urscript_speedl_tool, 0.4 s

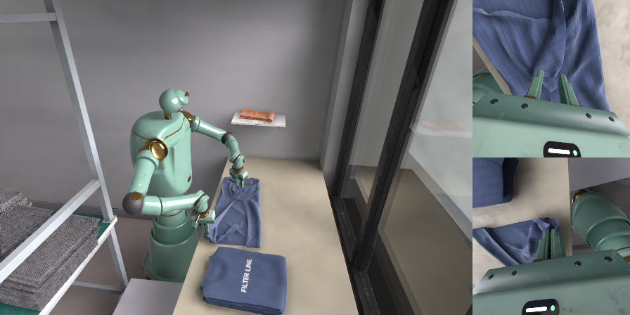R -145 985 1079, 9 99 13, -99 8 11, 3. L 29 994 1501, 10 99 13, 77 1 -64, 30. Base. Camera 1877, 0 47 88, 100 -1 0

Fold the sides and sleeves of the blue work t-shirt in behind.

speedl(in_tool([0.002, 0.060, -0.001, 0.11, 0.01, -0.01]), a=5) # right
rq_move(244) # right
speedl(in_tool([0.000, 0.000, 0.000, 0.00, 0.00, 0.00]), a=5) # left
rq_move(185) # left
set_base([0.000, 0.000, 0.000])
